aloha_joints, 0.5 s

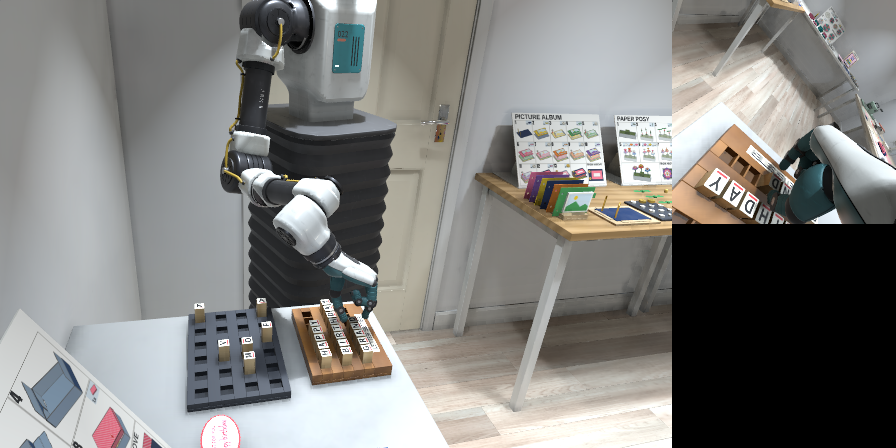R joints 6 14 99 48 -81 -71, 440 -214 44, 19 -2 -98, 31 95 4, 15, tips 15 26 124, 15 69 125, 7 44 74, -10 41 65, -21 39 59. Torso joints 460. Base. Camera 1031 -716 578, -73 55 -41, 57 82 7
[0.107, 0.253, 1.720, 0.840, -1.413, -1.245, 0.16, 0.015, 0.026, 0.124, 0.015, 0.069, 0.125, 0.007, 0.044, 0.074, -0.010, 0.041, 0.065, -0.021, 0.039, 0.059, 0.460, 0.000, 0.000, 0.000]

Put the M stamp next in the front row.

[0.154, 0.506, 1.649, 1.109, -1.430, -1.212, 0.00, 0.016, 0.038, 0.121, 0.017, 0.057, 0.122, 0.006, 0.044, 0.070, -0.010, 0.040, 0.062, -0.020, 0.039, 0.056, 0.460, 0.000, 0.000, 0.000]
